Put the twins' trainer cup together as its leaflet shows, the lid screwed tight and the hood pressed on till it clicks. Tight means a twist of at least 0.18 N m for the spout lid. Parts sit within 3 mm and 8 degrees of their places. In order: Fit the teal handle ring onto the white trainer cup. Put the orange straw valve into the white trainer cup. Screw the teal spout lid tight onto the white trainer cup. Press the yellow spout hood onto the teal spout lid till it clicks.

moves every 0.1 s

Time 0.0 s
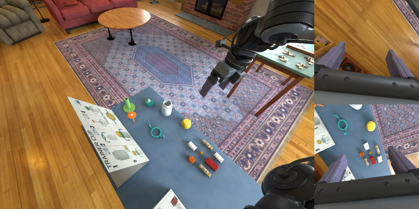C554 R553593334485599505587511548094e622517282 L369580239493599513596510473094e449504215 E460554

hold
R500498500 L500498500
R500491500e500491500 L500491500e500491500
R500483500e500482500 L500483500e500482500
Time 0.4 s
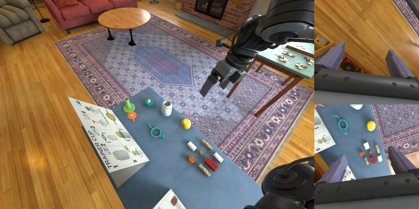C554 R553593334485599505587511548094e622516282 L369579239493599513596510473094e449504215 E460554

R500477500e500478500 L499477500e500478500
R500474500e499477498 L500474500e500478498
R500476500e499478499 L500476500e500479498
R500480500e500480500 L500480500e500480500
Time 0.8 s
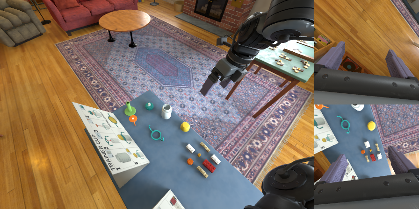C554 R553592334485599505587511548094e622517281 L369578239493599513596510473094e449505214 E460554

R500481500e500480501 L500481500e500480500
R500480500e500480500 L500480500e500480500
R500482500e500481501 L500482500e500481501
R500488500e501484503 L500488500e500483503
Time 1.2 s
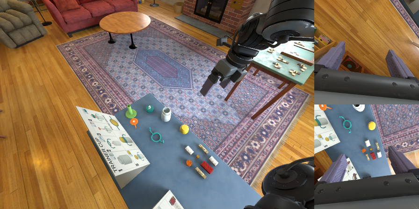C554 R553592334485599505587511548094e622516281 L369578239493599513596510473094e449504214 E460554

R500495500 L500495500
hold
hold
hold
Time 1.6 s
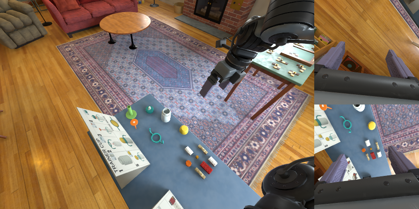C554 R553593334485599505587511548094e622517282 L369580239493599513596510473094e449504215 E460554

hold
B500500498
B501500490
B502499477
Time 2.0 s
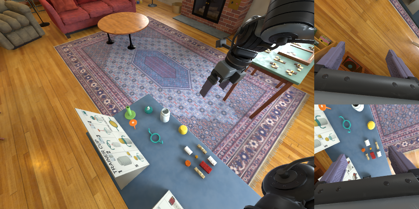C554 R553593334485599505587511548094e622517283 L369580239493599513596510473094e449504214 E460554

B504498462
B505498449
B505497440
B506497433
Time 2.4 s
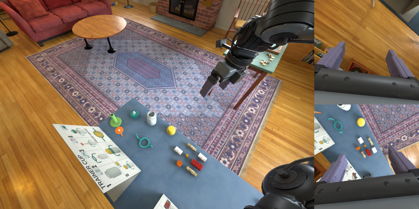C554 R553593334485599505587511548094e620517284 L369580239493599513596510473094e449504212 E460554

B506497429
B506497428
B506497431
R500500500 B506497437
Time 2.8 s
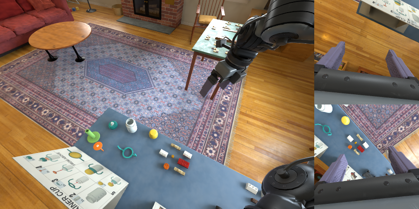C554 R553593334485599505587511548094e620517284 L369580239493599512596510473094e449504212 E460554

B505497446
B504498458
B503499471
B501500485
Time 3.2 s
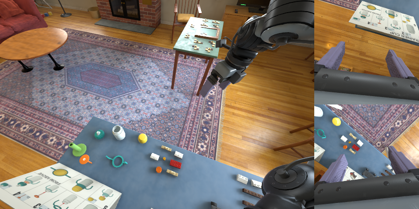C554 R553593334485599505587511548094e622517282 L369580239493599512596510473094e449504214 E460554

hold
hold
hold
hold
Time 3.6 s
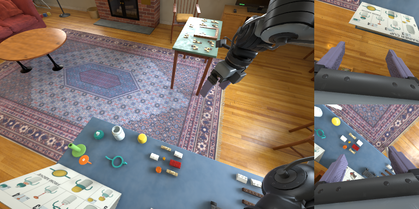C554 R553593334485599505587511548094e622517282 L369580239493599513596510473094e449504215 E460554

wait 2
R500501501
R499503503500500501500
R498506505501499503500
R497509507501498504500
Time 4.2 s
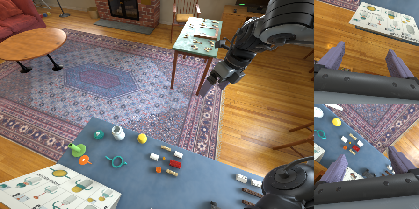C554 R553595335483598505586513549094e623518283 L369580239493599513596510473094e449504215 E460554

R496512509501498505500
R493515511502498507500
R491518513502498508500e512526513
R489522514502498509500e512530515
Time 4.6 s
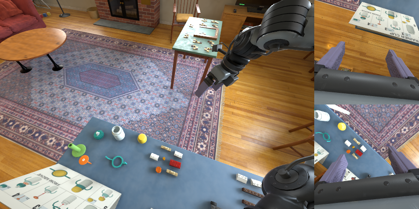C554 R550601340473596506583520552094e627526287 L369580239493599513596510473094e449504215 E460554

R486525515503497509500e511532516
R483528514503497510500e509535517
R479531513503497511500e508538517
R475533513504497511500e505541518
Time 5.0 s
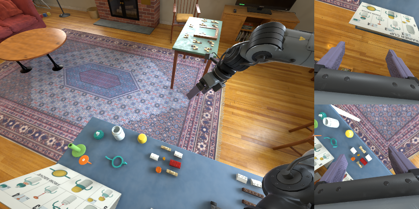C554 R542614346458591508577530557094e631542295 L369580239493599513596510473094e449504215 E460554

R470535511504497510500e502544520
R465537508504497510500e497546521
R460538505504497510500e493547521
R455537502505498510500e488547521
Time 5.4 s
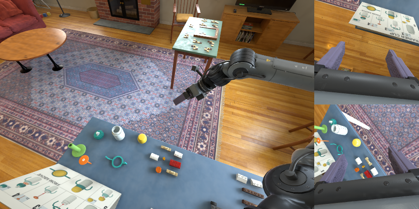C554 R527630350445583510568538562094e629562304 L369580239493599513596510473094e449504215 E460554

R451537499505497509500
R448536494505497508500
R445535489505497507500e472545519
R442533484506496506500e468541518
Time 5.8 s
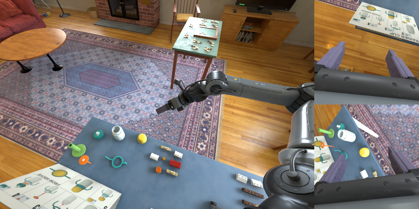C554 R505646347434574513560542568094e620583313 L369580239493599513596510473094e449504215 E460554

R441529481507496505500e464539516
R442527477507496503500e461537514
R442523473508496502500e459534512
R443520470508495502500e456530510
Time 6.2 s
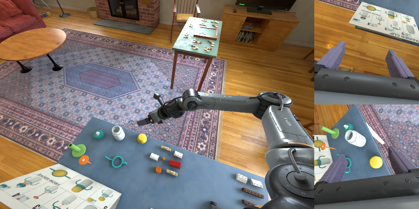C554 R479658337430569516553537576094e602600319 L369580239493599513596510473094e449504215 E460554

R447517467508495501500e455524508
R451514465509495500500e455520506
R455511463509495499500e455518504
R459509463509494499500e457515502
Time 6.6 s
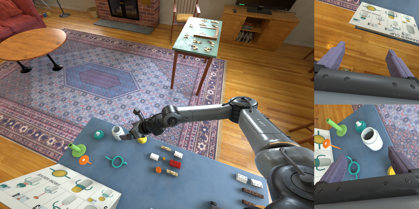C554 R457665322428567519547526584094e582609322 L369580239493599513596510473094e449504215 E460554

R463507464509494499500e459511500
R468505466509495499500e462508499
R473503468508496499500e465506498
R477503471507496498500e469504497
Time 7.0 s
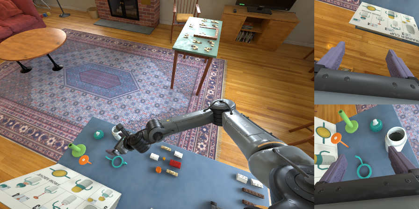C554 R443667308428566521541515590094e565613322 L369580239493599513596510473094e449504215 E460554

R481502475507496498500e472503496
R484500479506496499500e477501497
R489500482505497499500e482501497
R492500487504498499500e486500498
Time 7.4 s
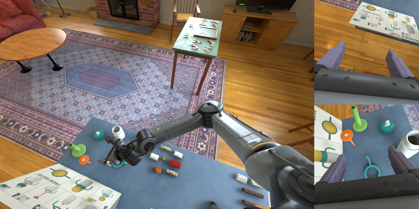C554 R435668297428565524535505593094e555614320 L369580239493599513596510473094e449504215 E460554

R494500491503499500500
R497500495
hold
hold
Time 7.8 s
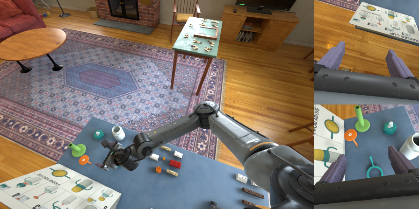C554 R433667294428564525534502594094e552614320 L369580239493599513596510473094e449504215 E460554

R500502500500499500460
R500508500500499500460
R500515500500500500460
R500524500
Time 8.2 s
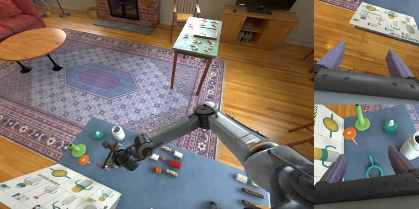C554 R433671294428565525533502594094e552615319 L369580239493599513596510473094e449504215 E460554

R500529500
R500526500500500500460
R500519500500500500470
R500510500
